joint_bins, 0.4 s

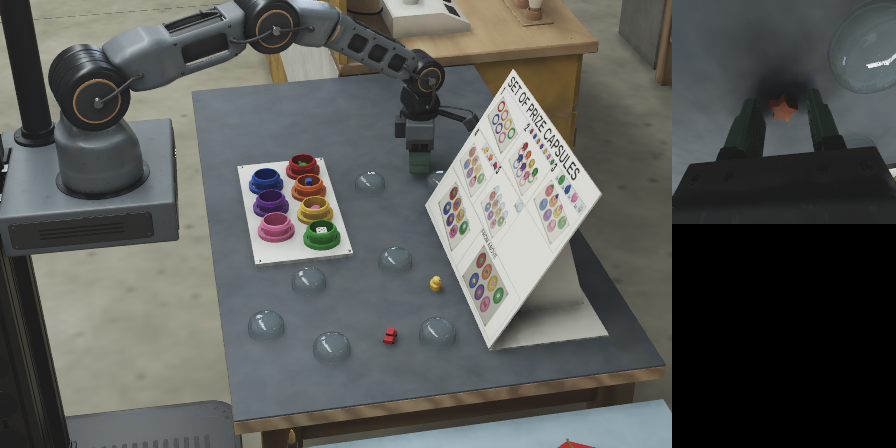R joints -16 72 52 0 55 28, 646 163 11, 1 0 -100, -21 -98 0, 44. Torso joints 583. Base. Camera 245 -1666 1084, 11 83 -55, 99 -14 -2

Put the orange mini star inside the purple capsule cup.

128 128 128 128 128 128 64 128 128 128 128
